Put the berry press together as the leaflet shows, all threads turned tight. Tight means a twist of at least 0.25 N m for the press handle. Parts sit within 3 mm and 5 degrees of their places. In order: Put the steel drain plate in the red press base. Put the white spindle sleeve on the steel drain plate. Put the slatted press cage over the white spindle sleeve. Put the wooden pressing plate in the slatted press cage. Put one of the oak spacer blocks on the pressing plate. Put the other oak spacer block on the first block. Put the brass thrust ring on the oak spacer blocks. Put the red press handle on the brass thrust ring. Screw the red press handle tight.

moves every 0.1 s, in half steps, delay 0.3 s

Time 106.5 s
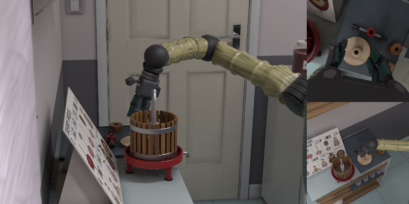C516 R486642686470595494482500598066e560599795

R498550500
R494562500
R494556500
R496546498
R498530498
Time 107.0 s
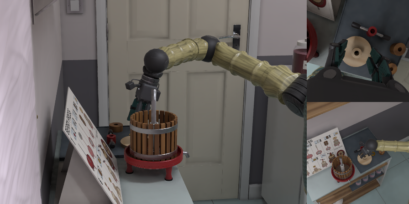C516 R486649686470595494482500598066e560601796

R498514500
R500504500
hold
R502498498500500500460
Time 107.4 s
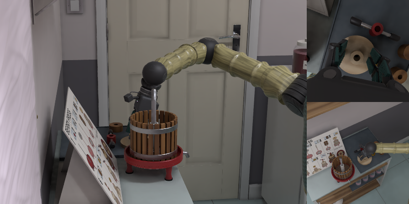C516 R485658686470595494482500598066e559602796

R502498498500500500460
R500498498500500500460
R500498500500500500460
R500500500502500500490
